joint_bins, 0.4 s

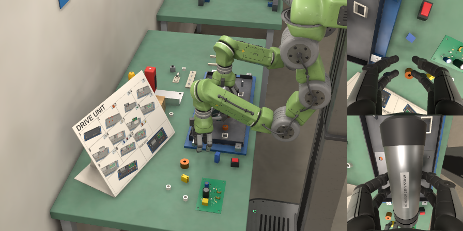R joints -30 -42 68 88 118 150 -32, 334 -55 121, 1 0 -100, -100 -1 -1, 53, tips 18 -34 146, 18 35 146, -18 35 146, -18 -34 146. L joints -1 -24 37 103 115 154 46, 378 192 83, 1 -1 -100, -36 93 -1, 27, tips 18 22 146, 18 -21 146, -18 -22 146, -18 22 146. Torso joints 808. Base. Camera 179 1515 1246, 18 -77 -61, -98 -21 -2

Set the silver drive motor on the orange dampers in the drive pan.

119 127 125 130 131 124 140 77 128 128 128 128 128 128 128 128 128 128 128 128 128 126 133 126 126 130 126 55 128 128 128 128 128 128 128 128 128 128 128 128 126 128 128 128
